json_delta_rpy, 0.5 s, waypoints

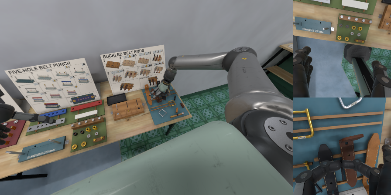R 534 -320 49, 0 19 -98, 9 98 19, 0, tips 0 -10 128, 23 88 140, 0 6 130, -23 88 141. L 400 338 346, 0 0 -100, 0 -100 0, 126, tips 0 76 145, 23 -74 147, 0 -74 147, -23 -74 147. Base. Head -22 54. Camera 123 -27 707, 54 -22 -81, -37 -93 0

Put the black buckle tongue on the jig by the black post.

{"right": {"position": {"x": 2.0, "y": 115.3, "z": -0.1}, "rotation": {"roll": -1.1, "pitch": 0.5, "yaw": 0.5}, "thumb": {"thumb_x": 0.0, "thumb_y": 4.0, "thumb_z": -2.6}, "index": {"index_x": 0.0, "index_y": -9.7, "index_z": 4.4}, "middle": {"middle_x": 0.0, "middle_y": -6.7, "middle_z": -4.8}, "ring": {"ring_x": 0.0, "ring_y": -5.7, "ring_z": 2.5}}, "left": {"position": {"x": -0.2, "y": -0.1, "z": 0.3}}, "head": {"pan": 0.1, "tilt": 0.1}}
